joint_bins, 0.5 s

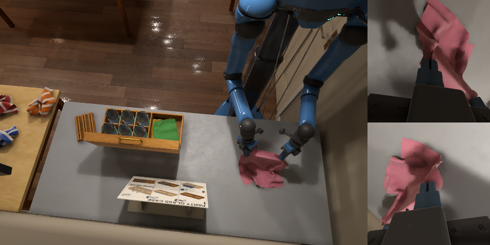R joints -12 -7 109 7 -79 56, 458 -108 945, 34 19 -92, -62 -69 -37, 2. L joints -16 -6 107 6 -79 48, 463 84 947, 34 -21 -92, 48 -81 35, 3. Torso joints 825. Base. Camera 851 -424 2255, -39 -3 -92, -8 100 0

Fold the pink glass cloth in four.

126 116 124 133 129 126 3 126 116 124 133 130 127 0 128 128 128 128
